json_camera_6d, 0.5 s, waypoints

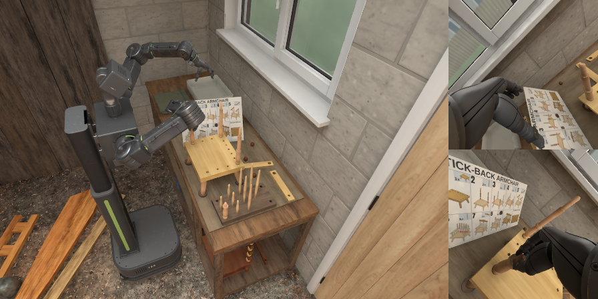R -185 -123 1530, -2 74 68, 84 -35 41, 9, tips 13 26 106, 18 49 107, 4 48 106, -11 40 102, -23 41 92. L -114 -409 1541, -2 73 68, -92 25 -30, 81, tips 13 10 103, 18 -89 104, 3 -90 105, -11 -90 102, -24 -88 86. Base. Camera 1243, 2 -73 -68
{"right": {"position": [-0.185, -0.123, 1.530], "rotation": [-0.539, -0.577, 0.614, 0.842, -0.354, 0.407], "gripper": 0.009, "thumb": [0.013, 0.026, 0.106], "index": [0.018, 0.049, 0.107], "middle": [0.004, 0.048, 0.106], "ring": [-0.011, 0.040, 0.102], "little": [-0.023, 0.041, 0.092]}, "left": {"position": [-0.114, -0.409, 1.541], "rotation": [0.386, 0.632, -0.672, -0.922, 0.248, -0.297], "gripper": 0.081, "thumb": [0.013, 0.010, 0.103], "index": [0.018, -0.089, 0.104], "middle": [0.003, -0.090, 0.105], "ring": [-0.011, -0.090, 0.102], "little": [-0.024, -0.088, 0.086]}, "base": [0.000, 0.000, 0.000]}

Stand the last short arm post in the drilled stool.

{"right": {"position": [-0.185, -0.123, 1.530], "rotation": [-0.539, -0.576, 0.614, 0.842, -0.353, 0.407], "gripper": 0.021, "thumb": [0.013, 0.022, 0.105], "index": [0.018, 0.056, 0.106], "middle": [0.004, 0.054, 0.105], "ring": [-0.011, 0.054, 0.102], "little": [-0.023, 0.054, 0.091]}, "left": {"position": [-0.114, -0.409, 1.541], "rotation": [0.386, 0.632, -0.672, -0.922, 0.249, -0.296], "gripper": 0.081, "thumb": [0.013, 0.010, 0.103], "index": [0.018, -0.089, 0.104], "middle": [0.003, -0.090, 0.105], "ring": [-0.011, -0.090, 0.102], "little": [-0.024, -0.088, 0.086]}, "base": [0.000, 0.000, 0.000]}
